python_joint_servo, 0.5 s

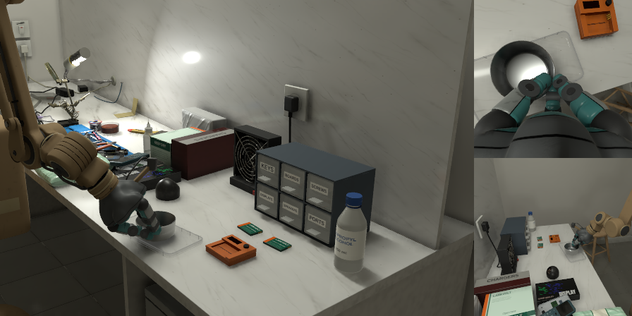R joints 75 65 164 32 64 47, 287 -571 790, 58 -30 -76, -59 -79 -14, 2, tips 0 -14 121, 9 5 120, -8 5 119. Torso joints 128. Camera -198 -1460 1279, 59 74 -32, 78 -62 1
arm.servo_j([1.316, 1.131, 2.860, 0.565, 1.119, 0.815])
arm.gripper.move(0.002)
arm.move_thumb(0.000, -0.014, 0.121)
arm.move_index(0.009, 0.005, 0.120)
arm.move_middle(-0.008, 0.005, 0.119)
torso.move(0.128)

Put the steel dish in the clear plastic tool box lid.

arm.servo_j([1.315, 1.077, 2.828, 0.560, 1.126, 0.820])
arm.gripper.move(0.011)
arm.move_thumb(0.000, -0.023, 0.119)
arm.move_index(0.016, 0.009, 0.123)
arm.move_middle(-0.015, 0.009, 0.122)
